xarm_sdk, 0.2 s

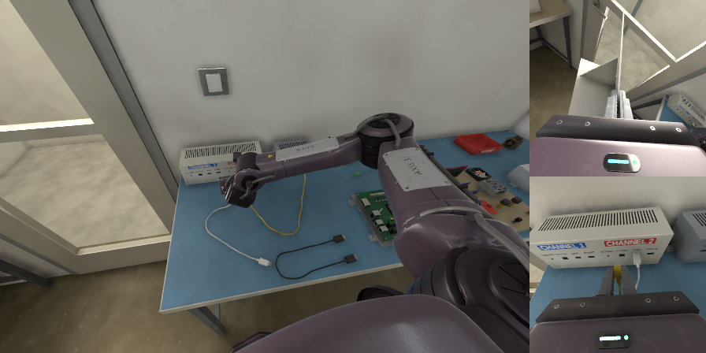R 619 -150 82, 81 -18 -55, -22 -98 0, 13. L 438 571 378, 77 -3 -63, 25 -91 34, 3. Base. Head -25 46. Camera 128 -31 599, 63 -29 -72, -42 -91 0
right.set_servo_cartesian([619.3, -150.1, 82.0, -179.6, -56.3, -12.8])
right.set_gripper_position(99)
left.set_servo_cartesian([438.0, 570.9, 378.0, 151.7, -44.0, 35.8])
left.set_gripper_position(21)
base.move(0.0, 0.0, 0.0)
head.move(-24.9, 45.9)

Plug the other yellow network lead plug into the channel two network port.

right.set_servo_cartesian([630.7, -162.8, 67.2, -179.7, -56.7, -15.2])
right.set_gripper_position(0)
left.set_servo_cartesian([437.5, 570.5, 379.0, 151.4, -44.2, 36.0])
left.set_gripper_position(2)
base.move(0.1, 0.0, 0.0)
